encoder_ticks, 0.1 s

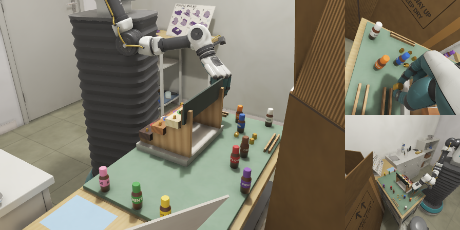R joints 14 -2 87 -23 -71 37, 514 -278 117, 0 0 -100, 81 -58 0, 2, tips 15 35 124, 16 60 125, 7 44 65, -10 41 57, -21 40 52. Torso joints 450. Base. Camera 648 -1280 513, -27 86 -43, 95 30 0
2211,2030,3040,1782,1239,2469,2,15,35,124,16,60,125,7,44,65,-10,41,57,-21,40,52,450,0,0,2048

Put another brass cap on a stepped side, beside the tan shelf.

2231,2015,3069,1720,1145,2549,0,16,45,121,17,50,122,6,44,64,-10,41,56,-21,41,52,450,0,0,2048
